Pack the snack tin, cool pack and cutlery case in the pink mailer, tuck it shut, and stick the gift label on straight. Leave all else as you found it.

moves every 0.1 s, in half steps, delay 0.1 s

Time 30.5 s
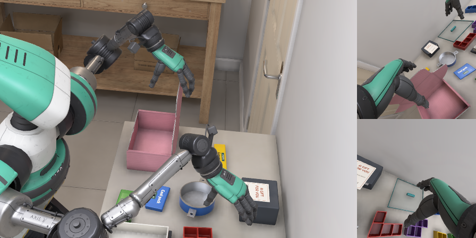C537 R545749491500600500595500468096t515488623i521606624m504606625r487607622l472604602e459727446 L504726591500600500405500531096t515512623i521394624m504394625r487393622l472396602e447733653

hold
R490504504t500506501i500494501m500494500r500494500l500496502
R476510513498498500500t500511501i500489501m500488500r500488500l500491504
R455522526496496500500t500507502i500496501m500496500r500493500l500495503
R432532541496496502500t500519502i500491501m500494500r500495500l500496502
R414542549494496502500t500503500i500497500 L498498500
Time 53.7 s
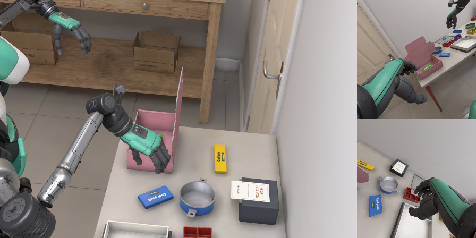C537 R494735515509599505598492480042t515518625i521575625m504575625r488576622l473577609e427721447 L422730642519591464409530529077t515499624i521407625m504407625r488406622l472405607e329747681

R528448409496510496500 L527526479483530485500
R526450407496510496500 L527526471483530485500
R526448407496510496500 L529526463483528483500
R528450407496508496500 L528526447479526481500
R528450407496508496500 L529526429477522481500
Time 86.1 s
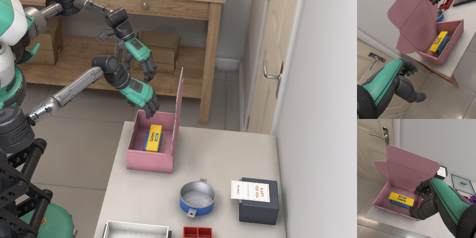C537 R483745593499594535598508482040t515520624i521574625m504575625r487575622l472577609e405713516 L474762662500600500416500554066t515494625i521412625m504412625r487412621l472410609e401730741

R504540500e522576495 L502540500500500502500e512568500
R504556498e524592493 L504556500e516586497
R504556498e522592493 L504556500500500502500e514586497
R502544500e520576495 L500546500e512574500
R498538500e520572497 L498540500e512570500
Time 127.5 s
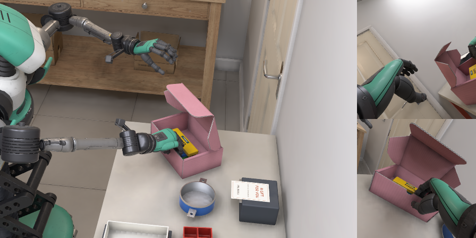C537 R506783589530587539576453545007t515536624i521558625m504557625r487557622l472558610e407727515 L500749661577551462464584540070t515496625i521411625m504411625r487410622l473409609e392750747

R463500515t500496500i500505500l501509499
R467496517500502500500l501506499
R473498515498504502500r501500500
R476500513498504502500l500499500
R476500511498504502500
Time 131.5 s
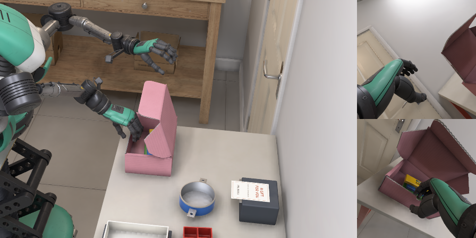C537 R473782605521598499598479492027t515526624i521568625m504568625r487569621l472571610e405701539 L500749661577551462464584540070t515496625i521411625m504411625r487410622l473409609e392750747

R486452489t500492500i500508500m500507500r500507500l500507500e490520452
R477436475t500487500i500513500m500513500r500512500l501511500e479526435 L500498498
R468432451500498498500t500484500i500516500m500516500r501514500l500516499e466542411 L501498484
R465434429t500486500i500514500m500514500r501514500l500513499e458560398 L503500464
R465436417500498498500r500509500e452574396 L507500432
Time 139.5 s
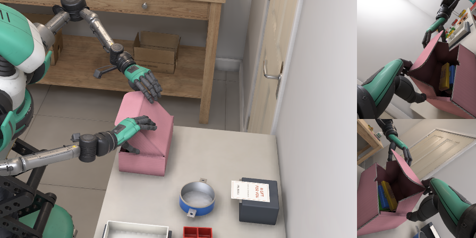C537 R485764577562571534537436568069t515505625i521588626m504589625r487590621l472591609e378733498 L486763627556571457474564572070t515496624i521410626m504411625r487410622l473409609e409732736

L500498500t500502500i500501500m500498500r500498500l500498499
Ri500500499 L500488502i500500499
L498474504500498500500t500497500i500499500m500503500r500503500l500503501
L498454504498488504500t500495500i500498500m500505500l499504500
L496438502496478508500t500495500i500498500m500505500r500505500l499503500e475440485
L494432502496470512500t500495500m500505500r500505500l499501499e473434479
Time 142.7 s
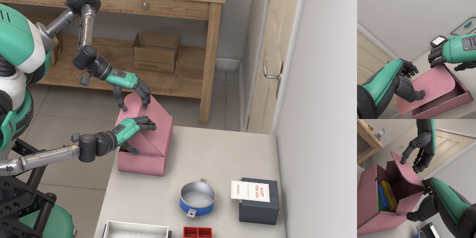C537 R484764577561571534537436568070t515505625i521589625m504589625r487590621l472591609e378733498 L475754602527596496404527512053t515487624i521419625m504419625r487418622l473416609e426707691

L508532500502500510500
Ri500501500 L508522500500500506500
L506512500
hold
Lt500497500m500501500
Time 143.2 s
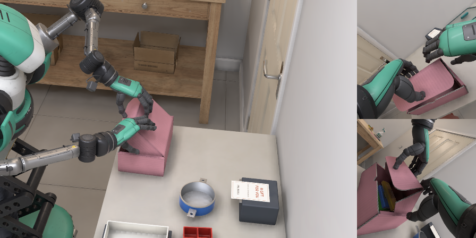C537 R484764577562571534536436568070t515505625i521589625m504589625r487590621l472591609e378733498 L477760602520598497403521512056t515490624i521418625m504418625r487418622l473416609e428709691

hold
Lt501496500
R504500500504502502500
R508498496510504506500
R516500491518510511500 Lt501495500i499501500m500502500
R520500489525514515500
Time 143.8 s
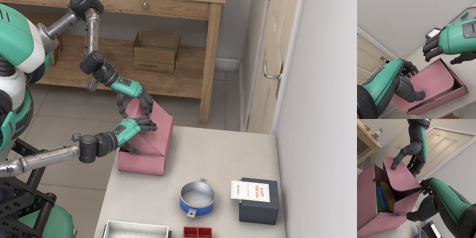C537 R486764576560571537541433562070t515505625i521589625m504589625r487590621l472591609e379735497 L477760602520598497403521512056t515489624i521418625m504418625r487418622l473416609e428709691

R522502489527516519500
R522502489529518519500
R522504493529518519500 Lt501495500i500502500
R522508493529518519500
R524510497529516519500
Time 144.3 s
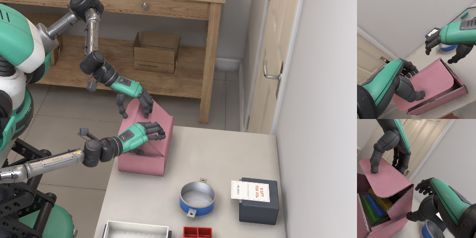C537 R491765574554570546561429536070t515505625i521589625m504589625r487590621l472591609e382740497 L477760602521598497403521512054t515488624i521418625m504418625r487418622l473416609e428709691

R524514499529516519500
R520520503525514515500 Li501502500
R514524503518512511500 Lt500495500m500502499
R508522504510508506500
R502516504504502502500
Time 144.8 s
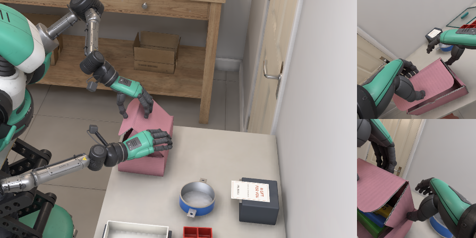C537 R495770575551567554572433516067t515507625i521589625m504589625r487590621l472591609e385748497 L477760602521598497403521511053t515487625i521419625m504418625r487418622l473416609e428709691

R502514504t499497499 Li500502500
R504512504t500494499 Lt500497500m500502500
Rt499492499
Rt499491500 Lt501498500
Rt499490500
R504508504t499490500 L502506500500500494500
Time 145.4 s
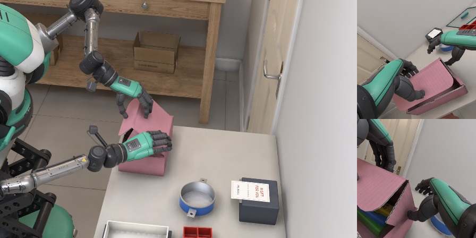C537 R495770575551567554573433516065t516509624i521589625m504589625r487590621l472591609e385748497 L476760602521598497403521511053t515486625i521418625m504418625r487418622l473416609e428710691

R504506502t499489500 L500514498499500486500t500499500
Rt499488500 L498522498497500476500
Rt499487499 L496530498497500468500m500502501
L496534498497500464500t501499499i499501500e497492482
Rt499487499 L496532498495500464500e497492476
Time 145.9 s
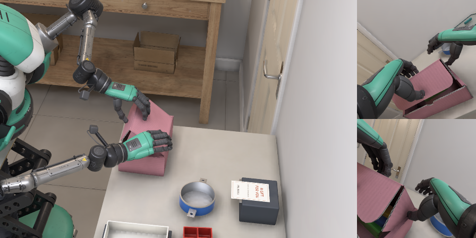C537 R495770575551567554573433516067t515508624i521589625m504589625r487590621l472591609e385748497 L476765601542591495410542511051t514486624i521420625m504420626r487418622l473416609e428709689

Rt499486499 L498524498495500470500i500499500m499500500e501498478
Rt498486499 L498518498497500480500t501500500m500499500
Rt498485498 L502510500500500490500
Lt502500501
Rt498485498
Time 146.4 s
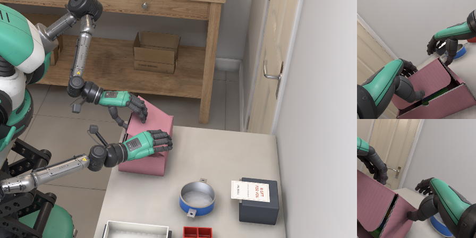C537 R495770575551567554572433515068t515507625i521589625m504589625r487590621l472591609e385748497 L475768601555583493417556510053t515487624i521419625m504419626r487418622l473416609e428708686

Rt498484498 Lt501500501m500499500
Lm500499499
L502508498498500496500
L500512498
Rt499484497 L496516500500500500500
R502508500 L494518502502498508500t501500500i500499500m500499501r500499500l500499500
R500500494 L492514502503498520500t501500500
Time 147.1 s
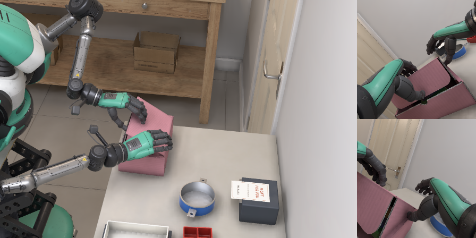C537 R496770575551567554572433515068t515506624i521589625m504589625r487590621l472591609e385748497 L474770601556583493418556510055t515489625i521418625m504418625r487418622l473416609e429709685

R498488488 L492508500503500530500t500502500i500498500m500498501r500497500l500497500
R497474474t499489498 L490508502503502536500i500498500e499502518
R497464462t500498499 L488510502503500538500t499503500i500497500m500497500r500497500l500497500
R494462456t501509502 L486516503505500538500t499503500i500497500r500497500l500499500
R495470464t501511502 L486526501505500538500r500498500l500499500
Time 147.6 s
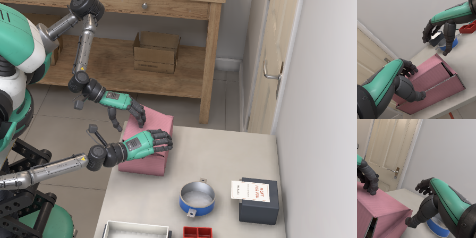C537 R495764569551567554572433515080t514494622i521589625m504589625r487590621l472591609e381740497 L471773602531595496406532511063t515491625i521413625m504412626r487415622l472412609e429710689

R499482478 L488528500503500528500m500502499
Rt500504501 L490526500501500516500i500501500m501504499
L492518502500500508500
L496512502m500504500
L498506500i500501500m500504500
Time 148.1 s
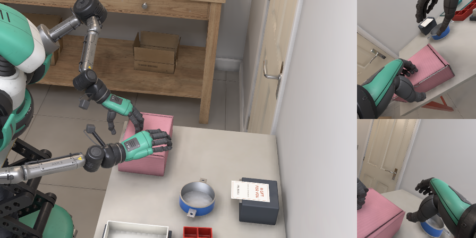C537 R495761565551567554572433516071t515504625i521589625m504589625r487590621l472591609e379737497 L468779602514599498402514511065t515493625i521413625m505412625r487413622l472411609e431713689

Lm500504500
hold
L500502500m500504501
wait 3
R500502500
hold
hold
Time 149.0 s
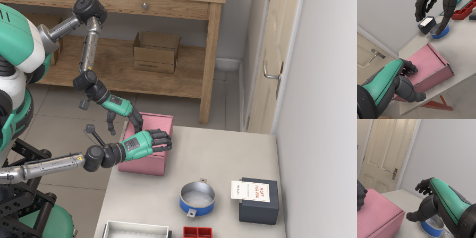C537 R495761565551567554572433516070t515504625i521589625m504589625r487590621l472591609e379737497 L468779602515599498402515511064t515493625i521414625m504413625r487413622l472411609e431713689

hold
R516502493496506500500t500504500i500494500m500494500r500494500l500495500 L500488500m499504500
R535504487492512500500t500510500i500489500m500489500r500489500l500489500 L500470502500502502500t500499500i500503500m500505500r500502500l500503500e488486508
R563506477488522500500t500511500i500488500m500488500r500488500l500490500 L508448508496508498500t500494500i500509500m500507500r500508500l500509500
R585510469484530499500t500510500i500489500m500489500r500489500l500494499 L515440513494518494500t500490500i500512500m500511500r500512500l500512500
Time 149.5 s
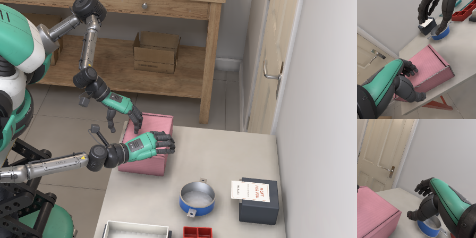C537 R502762562555570546574434513052t515512625i521579625m504579626r487580622l473579610e384736498 L468774602514599497402515514058t515491625i521417625m504419625r487416622l473416609e430712692

R599512464482534499500t500509500i500495500m500495500r500495500 L523454521492526490500t500490500i500512500m500512500r500512500l500511500
R603512462482534499500t500503500i500496500m500496500r500496500l500497500 L529478527490530488500t500490500i500512500m500512500r500512500l500512500
R603512462480534499500t500503500l500497500e576492541 L531492529488532488500t500490500i500512500m500512500r500513500l500512500
R602512460480536499500t500503499i500497499m500498499e580488551 L529496527489532486500t500489500i500505500m500506500r500506500l500505500
R603512462480536497500t500511498i500494499m500497499e578492557 L529496527489532486500t500489500i500505500m500504500r500506500l500504500
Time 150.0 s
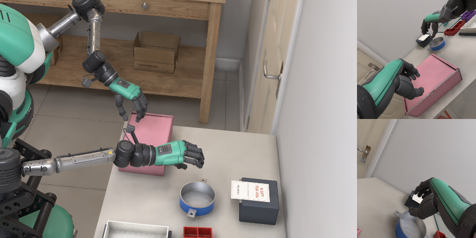C537 R528766551564575516576435501037t515520625i521572625m504572625r487573622l473576610e403735508 L475767608521596484411526537024t515475625i521436625m504437626r487435622l473434609e427718709

R597510464482534497500t500501500i500501500m500501500e581496565 L529496527488532488500t501491498i500506499m500504499
R577510471486528499500m500501501 L529498527488534488500t500498500i500502500m500501500
R553504480490518498500 L531496527489534486500t500499500i500501500l500501500
R526502489494510498500 L531496527489532486500i500499500m500499500e480530543
L529496527490532488500e481526535
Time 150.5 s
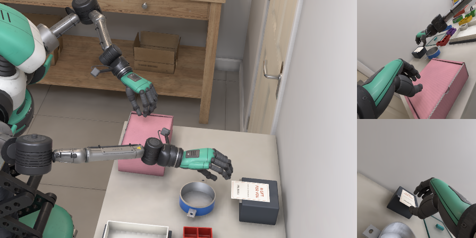C537 R546768544566575495575434493036t515522624i521572625m504572626r487573622l473575610e416735520 L483766614524591468429540558014t515468625i521439625m504439625r487438622l473436609e422728723

L527494525488532488500e485526529
L531496525487532486500
R500500500 L533498527489532486500
L533498527489532486500
L531498527490532488500
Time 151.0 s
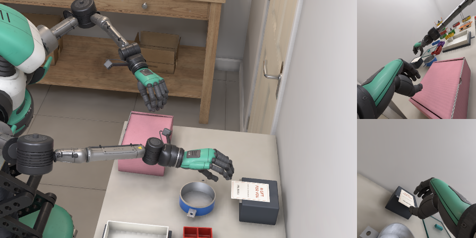C537 R546768544566575495574433493036t515522624i521572625m504572626r487573622l473575610e416735520 L491764619522585452453553571014t515468625i521439625m504439625r487438622l473436609e421739729

L531500527490532488500
L529498525489532486500
L527498521489532486500
L521498517492526490500
L514498511494518494500
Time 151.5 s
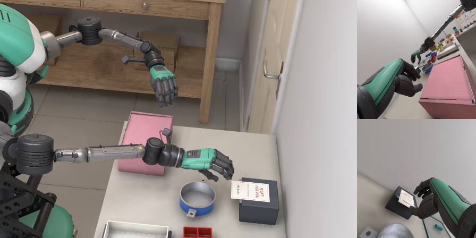C537 R546768544566575495574433493036t515522624i521572625m504572626r487573622l473575610e416735520 L498763625516578439478563575014t515468625i521439625m504439625r487438622l473436609e425756727

L506498506
hold
L500498498500500498500
L500500498
hold
